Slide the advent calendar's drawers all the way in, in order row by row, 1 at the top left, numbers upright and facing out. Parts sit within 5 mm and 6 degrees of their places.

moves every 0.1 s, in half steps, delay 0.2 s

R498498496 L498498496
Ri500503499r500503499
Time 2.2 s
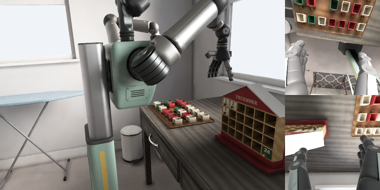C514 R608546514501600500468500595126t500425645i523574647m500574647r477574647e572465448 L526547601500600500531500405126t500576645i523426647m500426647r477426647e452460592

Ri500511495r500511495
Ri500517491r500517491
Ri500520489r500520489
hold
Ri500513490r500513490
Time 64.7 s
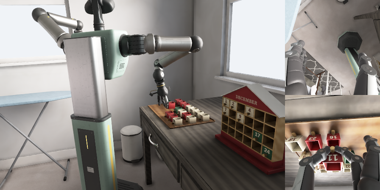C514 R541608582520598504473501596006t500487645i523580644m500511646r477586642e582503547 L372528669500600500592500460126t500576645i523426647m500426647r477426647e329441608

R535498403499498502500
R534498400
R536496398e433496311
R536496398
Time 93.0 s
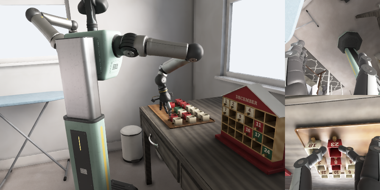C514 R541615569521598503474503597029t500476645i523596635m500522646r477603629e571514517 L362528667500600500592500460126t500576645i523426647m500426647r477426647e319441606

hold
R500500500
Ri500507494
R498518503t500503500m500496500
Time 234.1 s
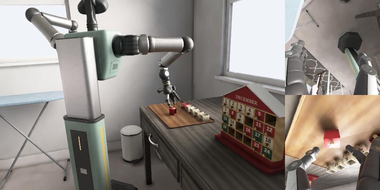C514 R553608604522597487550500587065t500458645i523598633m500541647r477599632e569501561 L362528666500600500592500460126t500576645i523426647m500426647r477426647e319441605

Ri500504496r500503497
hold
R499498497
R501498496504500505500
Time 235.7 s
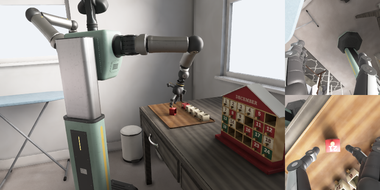C514 R555609603466592520550500587065t500458645i523599632m500541647r477603629e573504525 L363528666500600500592500460126t500576645i523426647m500426647r477426647e319441606

R503506495519500530500
R505506496517500531500i500501499
R506506495517500531500
R503508495519500530500
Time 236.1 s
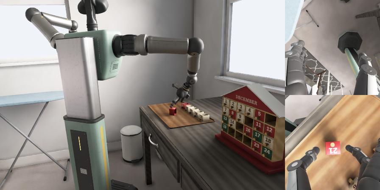C514 R556610603446578531550500587065t500458645i523603629m500541647r477603629e573507523 L363528666500600500592500460126t500576645i523426647m500426647r477426647e319441606

R503508495519502530500
R503504495515502525500
R499500497508500513500
hold
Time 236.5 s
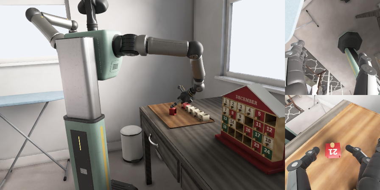C514 R557611602432562539550500587065t500458645i523602629m500541647r477603629e572510524 L363528666500600500592500460126t500576645i523426647m500426647r477426647e319441606

hold
hold
hold
R498514499500502500500e500502510
R497530498
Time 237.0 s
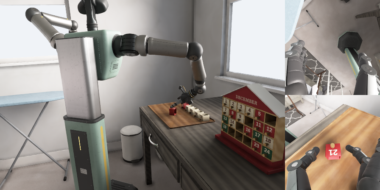C514 R557611602430559540550500587065t500458645i523602629m500541647r477603629e572512525 L363528666500600500592500460126t500576645i523426647m500426647r477426647e319441606

R496536499500502500500
R496536499
R498534499
R498528499
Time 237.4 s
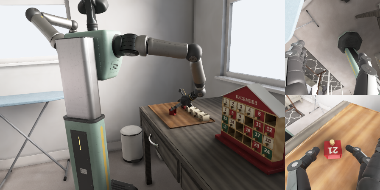C514 R557619602430559541551500586065t500458645i523602629m500541647r477603629e572515528 L363528666500600500592500460126t500576645i523426647m500426647r477426647e319441606

R498514499
R498504499
hold
hold
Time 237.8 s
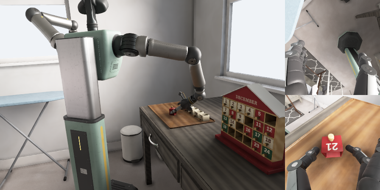C514 R557623602430559541551500586065t500458645i523602629m500541647r477603629e571518530 L363528666500600500592500460126t500576645i523426647m500426647r477426647e319441606

Rt500502500m500498500
Rt500505500m500495500
hold
Rt500505500m500495500
Rt500505500m500495500
Rt500505500m500495500
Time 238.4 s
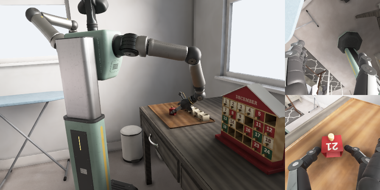C514 R557623602430559541551500586057t500462645i523602629m500536647r477603629e571518530 L363528666500600500592500460126t500576645i523426647m500426647r477426647e319441606

Rt500505500m500495500
Rt500505500m500495500
Rt500505500m500495500
Rt500505500m500495500
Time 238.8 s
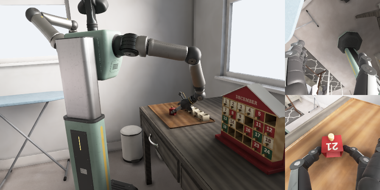C514 R557623602430559541551500586046t500467645i523602629m500531647r477603629e571518530 L363528666500600500592500460126t500576645i523426647m500426647r477426647e319441606

Rt500501500m500498500
Rt500505499i500498502m500492498r500498502
Rt500509498i500494505m500486496r500494505
Rt500511497m500482495
Ri500494505m500484495r500494505
Rt500512497i500494505m500483495r500494505
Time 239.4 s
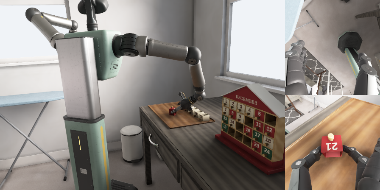C514 R557623602430559541551500586041t500469645i523599632m500528646r477600632e571518530 L363528666500600500592500460126t500576645i523426647m500426647r477426647e319441606

Ri500494505r500494505
Ri500493505r500493505
Rr500493504
hold
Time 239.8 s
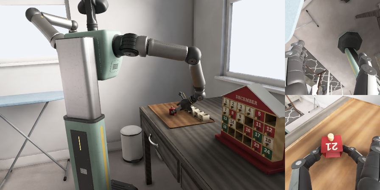C514 R557623602430559541551500586041t500470645i523593637m500528646r477593637e571518530 L363528666500600500592500460126t500576645i523426647m500426647r477426647e319441606

Ri500498501r500495503
Ri500497501r500493504
R497498501
Ri500496502
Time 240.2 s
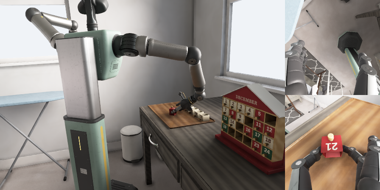C514 R557623602430559541551500586041t500470645i523587641m500528646r477585642e571518530 L363528666500600500592500460126t500576645i523426647m500426647r477426647e319441606

Ri500494503
hold
Ri500495503r500498500
R499488497i500496502
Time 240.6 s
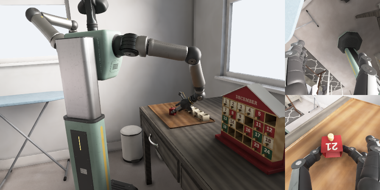C514 R557623602430559541551500586041t500470645i523582643m500528646r477581644e571518530 L363528666500600500592500460126t500576645i523426647m500426647r477426647e319441606

R499474497
R498454499i500499500r500499501
R498432499i500499500
R498430499499498494500
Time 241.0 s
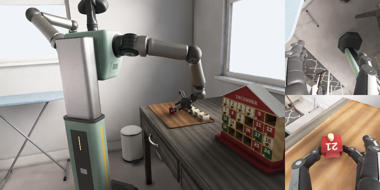C514 R557618602431559541551500586041t500470645i523578645m500528646r477579644e572515527 L363528666500600500592500460126t500576645i523426647m500426647r477426647e319441606

R496450499499494484500
R494468501498488474500
R494482501497486469500
R494490501497484466500
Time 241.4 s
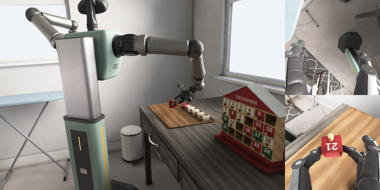C514 R556607602436567538547495588041t500470645i523578645m500528646r477578645e572508521 L363528666500600500592500460126t500576645i523426647m500426647r477426647e319441606

R496492499497484466500
R494492501497486466500
R493494500497486466500
R493494500497484466500
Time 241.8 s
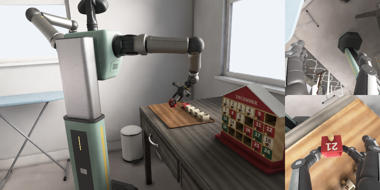C514 R556606602451582530535487593041t500470645i523578645m500528646r477578645e572505519 L363528666500600500592500460126t500576645i523426647m500426647r477426647e319441606

R494494501497484466500e502486508
R494496501497486466500
R493496500497486466500
R491496499497484466500
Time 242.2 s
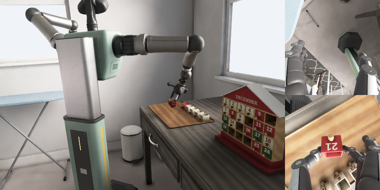C514 R555605603471593524520482596041t500470645i523578645m500528646r477578645e572502520 L363528666500600500592500460126t500576645i523426647m500426647r477426647e319441606

R493496500497484466500
R493498500497486466500
R493500500495486465500
R493500500497486466500
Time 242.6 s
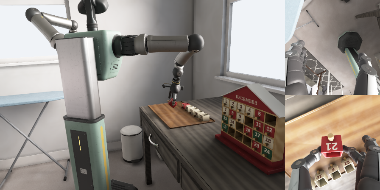C514 R554605603493598519504481598041t500470645i523578645m500528646r477578645e573502524 L362528666500600500592500460126t500576645i523426647m500426647r477426647e319441606

R493500500497484466500
R492500497497486466500
R494502498497486466500e500498560
R494504498497486466500
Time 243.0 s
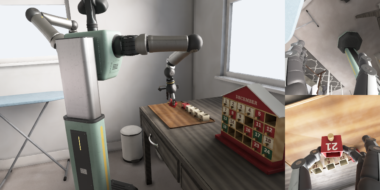C514 R554605603514598517490484598041t500470645i523578645m500528646r477578645e573501531 L362528666500600500592500460126t500576645i523426647m500426647r477426647e319441606

R494502498497486466500
R492504497497486466500
R494504498497484466500
R494514498495486468500e472516605
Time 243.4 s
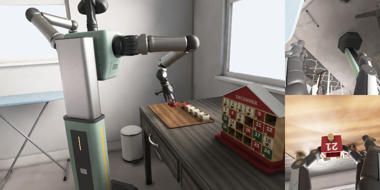C514 R553606603536591518477490597041t500470645i523578645m500528646r477578645e573502544 L362528666500600500592500460126t500576645i523426647m500426647r477426647e319441605

R493528500498488472500
R493544500498492482500
R497560498
R501560496501500498500
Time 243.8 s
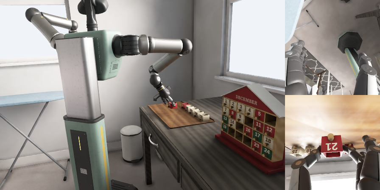C514 R552612603554581520465499594041t500470645i523578645m500528646r477578645e566508567 L362528667500600500592500460126t500576645i523426647m500426647r477426647e319441605

R501546496
R499526497
hold
R498500499
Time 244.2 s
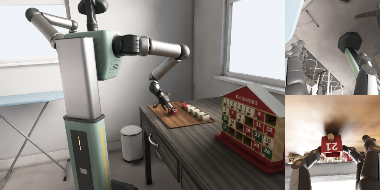C514 R552622603555581521466499594041t500470645i523578645m500528646r477578645e564515568 L362528666500600500592500460126t500576645i523426647m500426647r477426647e319441605

hold
hold
Rt500506499m500491499
Rt500501500m500499500
Rt500499500m500501500
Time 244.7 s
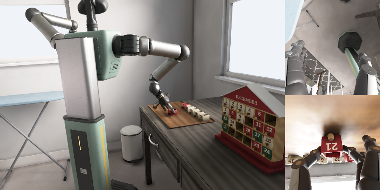C514 R552623603555581521465499594041t500470645i523578645m500528646r477578645e564515568 L362528666500600500592500460126t500576645i523426647m500426647r477426647e319441605

Rt500499500
Rt500499500m500500499
Rt500498500m500501500
Rt500495500i500502499m500505500r500502499
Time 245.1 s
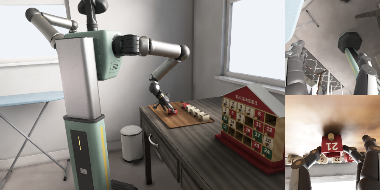C514 R552622603555581521465499594044t500468645i523578645m500530647r477578645e564515568 L362528666500600500592500460126t500576645i523426647m500426647r477426647e319441605

Rt500491500i500512493m500509500r500513493
Rt500490500i500514492m500510500r500517490
Ri500514492m500507500r500517489
Ri500515490r500513490
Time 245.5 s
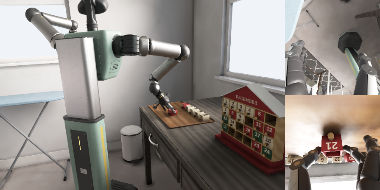C514 R552622603555581521465499594058t500462645i523586641m500537647r477588641e564515568 L362528666500600500592500460126t500576645i523426647m500426647r477426647e319441605

Rt500498500i500512492r500509493
R499492497r500506495
R499480497i500504496e499486504
R501462498
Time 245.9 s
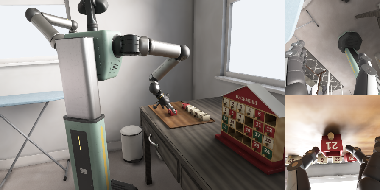C514 R552622603555581521465499594065t500458645i523601631m500541647r477601631e565515568 L362528666500600500592500460126t500576645i523426647m500426647r477426647e319441605

R500448500i500501499r500501499
R499444497e503464502
R501448498e495454514
R501464498e497462515
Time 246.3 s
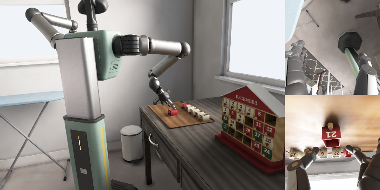C514 R552612603555581521465499594065t500458645i523603629m500541647r477602629e566508568 L362528666500600500592500460126t500576645i523426647m500426647r477426647e319441605

R499484497e496482509
Re498498503
hold
hold
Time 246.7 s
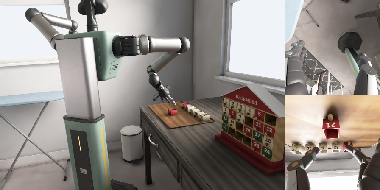C514 R552607603555581521465499594065t500458645i523602629m500541647r477602629e565503570 L362528667500600500592500460126t500576645i523426647m500426647r477426647e319441605

R500498500
R498500499499500502500t500502500m500498500
R490508493494500513500t500505500m500495500
R482516490489500526500t500508500m500491500
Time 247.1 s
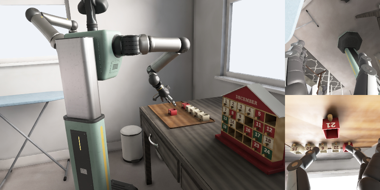C514 R552608603555581521465499594065t500458645i523602629m500541647r477602629e565503570 L362528666500600500592500460126t500576645i523426647m500426647r477426647e319441605

R478520490486500534500t500511500m500489500
R476520489485500536500t500512500m500488500
R475520490485500536500t500512500m500489500e515506450
R477518491487500533500t500504499m500495499r500499501e513516453
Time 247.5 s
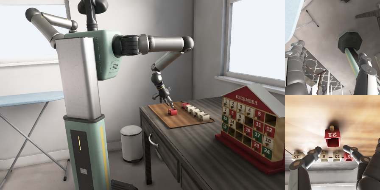C514 R548612601538591513466501594049t500465645i523602629m500532647r477602629e569502560 L362528666500600500592500460126t500576645i523426647m500426647r477426647e319441605

R487512494494500520500t500501500m500499500r500501500
Rt500502500m500498500
Rt500503500m500497500r500499500
R498498499500500500500t500507498i500496503m500490497r500497502
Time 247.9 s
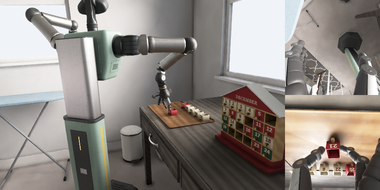C514 R544615600521598506465502594035t500472645i523602629m500525646r477603629e571504552 L362528666500600500592500460126t500576645i523426647m500426647r477426647e319441605

Rt500502500i500501500m500499500r500501499
Rt500503499i500500501m500497499r500503497
R499498497t500500501i500502498m500504502r500504496
Rr500504496
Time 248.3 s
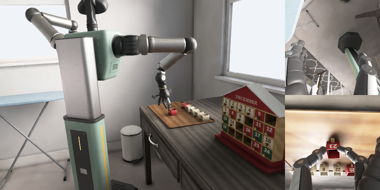C514 R543615600520598506465502594026t500476644i523602630m500520645r477599632e571504551 L362528666500600500592500460126t500576645i523426647m500426647r477426647e319441605

hold
Ri500504496r500504496
Ri500504496
R501504498t500502500i500504496m500498500
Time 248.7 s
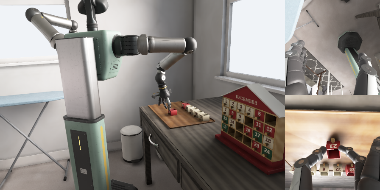C514 R543615600521598506465502594029t500476645i523599632m500522647r477598633e571504551 L362528666500600500592500460126t500576645i523426647m500426647r477426647e319441605

R504530501t500505500m500494500
R508554503499498502500t500505500
R507554500t500505500m500494500
R504538501t500505500m500494500
R501518498t500505500m500494500
